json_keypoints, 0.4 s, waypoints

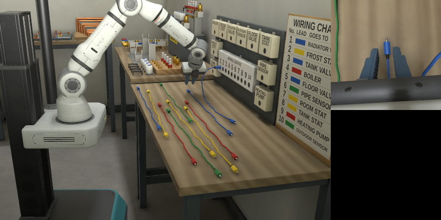R 580 264 63, -12 56 -82, 98 21 0, 23. Base. Camera 418 -1463 526, 2 94 -33, 100 -2 0
{"arm": {"points": [594.2, 197.5, 161.7, 559.1, 259.9, 63.1, 600.9, 268.7, 63.0]}, "base": [0.0, 0.0, 0.000]}

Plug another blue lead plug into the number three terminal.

{"arm": {"points": [591.4, 210.3, 118.3, 556.7, 272.8, 19.6, 598.6, 281.2, 19.5]}, "base": [0.2, 0.0, 0.000]}
